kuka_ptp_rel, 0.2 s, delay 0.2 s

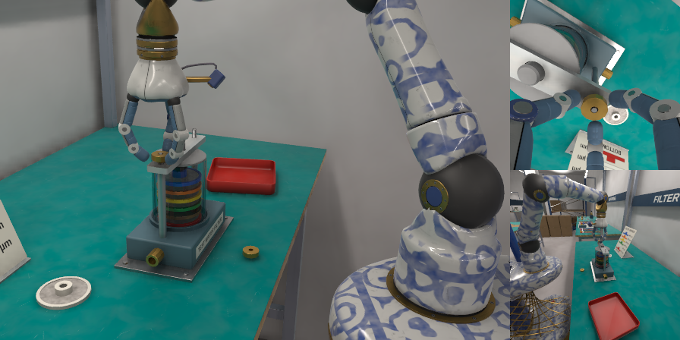R joints 64 34 73 89 -33 82 -61, 499 -119 205, -1 -1 -100, 30 95 -1, 35, tips 0 -26 147, 22 13 146, -22 13 146. Torso joints 421. Base. Camera 393 639 475, -6 -93 -36, -100 4 5

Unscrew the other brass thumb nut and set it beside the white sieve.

PTP_REL {A1 -2.79, A2 -2.79, A3 -5.90, A4 -0.17, A5 4.09, A6 -1.30, A7 22.12}
GRIP(37.1)
